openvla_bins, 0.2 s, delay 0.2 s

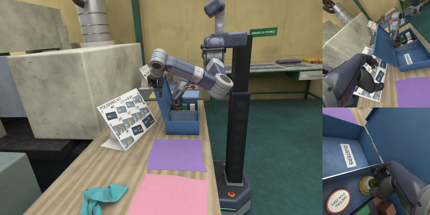R 127 5 1426, 8 93 35, -86 24 -44, 44, tips 15 18 125, 23 77 125, 7 76 125, -10 40 66, -21 39 60. L -11 -83 982, 4 86 51, 20 49 -85, 55, tips 15 -12 124, 24 -82 125, 6 -82 125, -10 -40 66, -21 -40 60. Base. Camera 603, -8 -93 -35

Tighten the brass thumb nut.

128 127 128 125 85 112 117 128 128 128 128 128 128 128 128 128 128 128 128 128 128 128 128 128 128 128 128 128 146 128 128 128 128 128 128 128 128 128 128 128 128 128 128 128 128 128 128
